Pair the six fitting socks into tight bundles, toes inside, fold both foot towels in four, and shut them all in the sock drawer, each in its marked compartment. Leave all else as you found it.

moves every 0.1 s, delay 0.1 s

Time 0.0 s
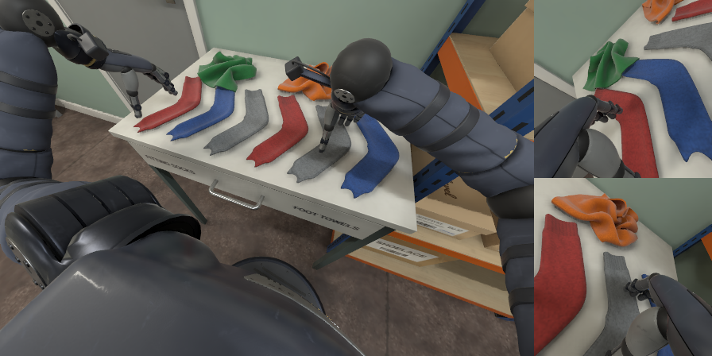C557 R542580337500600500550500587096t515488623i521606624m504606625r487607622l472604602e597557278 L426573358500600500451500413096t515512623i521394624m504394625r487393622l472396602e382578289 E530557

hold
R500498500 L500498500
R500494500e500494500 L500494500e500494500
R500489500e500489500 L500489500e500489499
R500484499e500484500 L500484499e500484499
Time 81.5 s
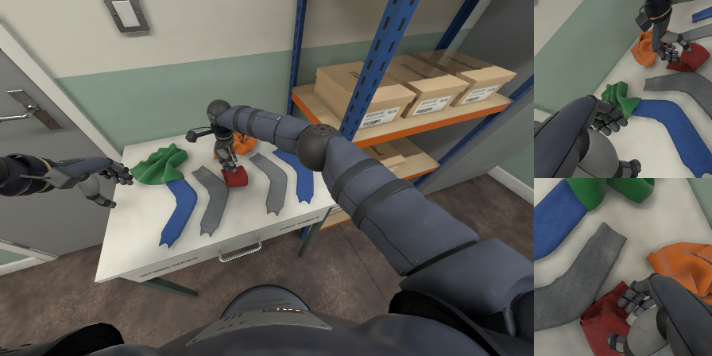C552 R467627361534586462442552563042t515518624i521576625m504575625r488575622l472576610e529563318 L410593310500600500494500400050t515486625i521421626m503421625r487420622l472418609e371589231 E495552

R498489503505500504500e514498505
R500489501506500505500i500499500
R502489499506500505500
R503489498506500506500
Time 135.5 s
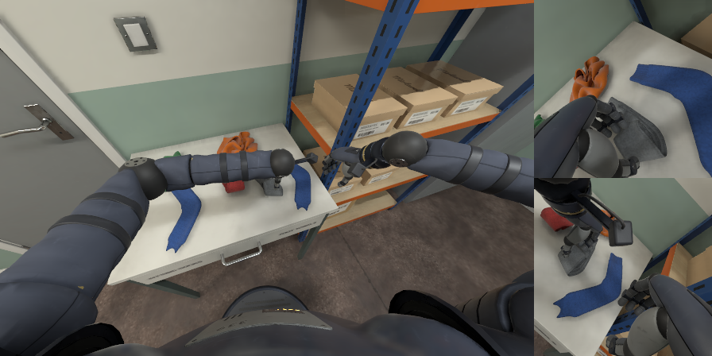C552 R555612339500600500450500587044t515517624i521576625m504576625r487577622l473579609e634557273 L508636350501600496523496403043t515482624i521424625m504425625r487424622l472422609e434578309 E495552

L501515496506507501500
L500518496506504501500
L500521496507502501500
L501521497507501501500
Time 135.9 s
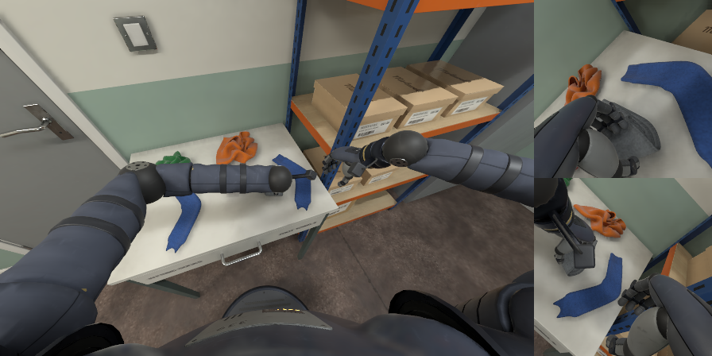C552 R555612339500600500450500587044t515517624i521576625m504576625r487577622l473579609e634557273 L508644349499600506515506401043t515482624i521424625m504425625r487424622l472422609e434582307 E495552

L501513498
hold
L499501500
hold
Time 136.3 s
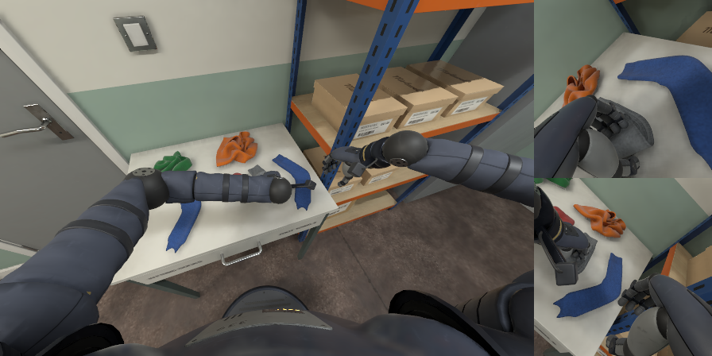C552 R555612339500600500450500587044t515517624i521576625m504576625r487577622l473579609e634557273 L508647348498600509515510402043t515482624i521424625m504424625r487424622l472422609e434584306 E495552

Li500501500m500500501
L500500500
hold
L500501500
L500502500
hold
L500502500
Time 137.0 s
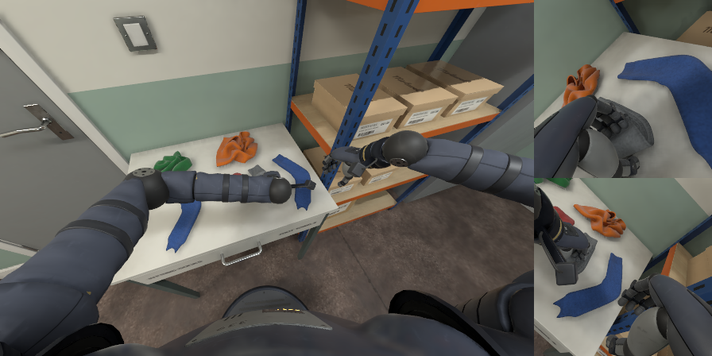C552 R555612339500600500450500587044t515517624i521576625m504576625r487577622l473579609e634557273 L508647348498600509515510402042t515482624i521425625m504425626r487424622l472422609e434584306 E495552

hold
hold
L500502500500499500500
Lm500500499
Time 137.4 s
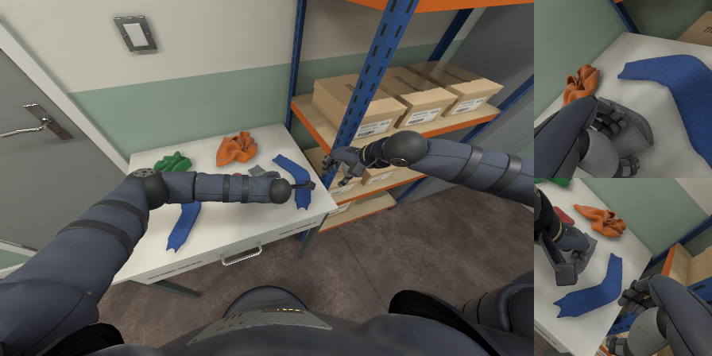C552 R555612339500600500450500587044t515517624i521576625m504576625r487577622l473579609e634557273 L508648348498600510516510402042t515482624i521425625m504425626r487424622l472422609e434584306 E495552

L500501500500500500500
Li501500500
Lt500498500i501503500m500502500r500503500l500502500
L499501499t500495500i500505500m500504501r500505500l500505500
L500501499499500500500i500505500r500505500l500505500
L500501499498500500500t500496500i500506500m500504500r500505500l500505500
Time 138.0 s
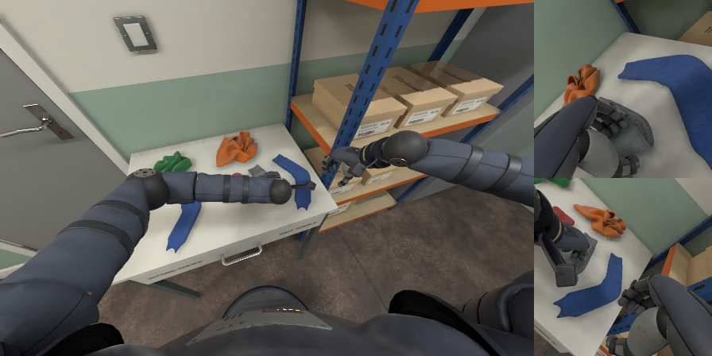C552 R555612339500600500450500587044t515517624i521576625m504576625r487577622l473579609e634557273 L508648348498599510516510402036t515479624i521428626m504427625r487428622l472426609e434584306 E495552

L500502498t500496500i500506500m500505500r500505500l500505500
L500502498498500499500t500496500i500506500m500505500r500505500l500505500
Lt500496500i500506500m500504500r500506500l500505500
L500503499498500500500t500496500i500507500m500504500r500506500l500505500
